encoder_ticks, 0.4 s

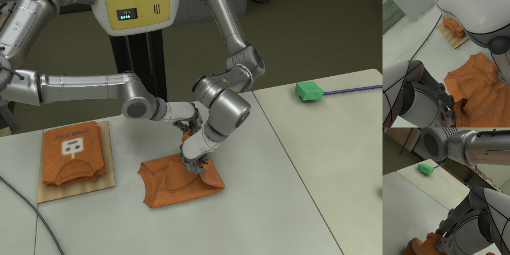R joints 70 47 -83 119 70 -28 4, 530 46 171, 2 22 -97, 8 97 23, 2, tips 17 39 135, 25 56 136, 7 58 136, -11 52 131. L joints 54 17 -30 86 64 -99 -38, 660 35 170, 1 20 -98, 7 98 20, 1, tips 16 -37 135, 27 -52 135, 7 -56 137, -11 -52 131. Torso joints 709. Base. Camera 1101 -144 905, -60 21 -77, 32 95 0
2847,2582,1101,3403,2849,1727,2096,2,17,39,135,25,56,136,7,58,136,-11,52,131,2658,2242,1703,3027,2779,920,1611,1,16,-37,135,27,-52,135,7,-56,137,-11,-52,131,709,0,0,2048

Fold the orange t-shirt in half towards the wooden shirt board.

2830,2662,1059,3424,2913,1801,1991,0,19,63,125,22,42,130,6,49,132,-11,52,132,2683,2185,1644,2970,2741,963,1631,0,19,-64,125,22,-40,130,6,-47,132,-11,-52,131,709,0,0,2048
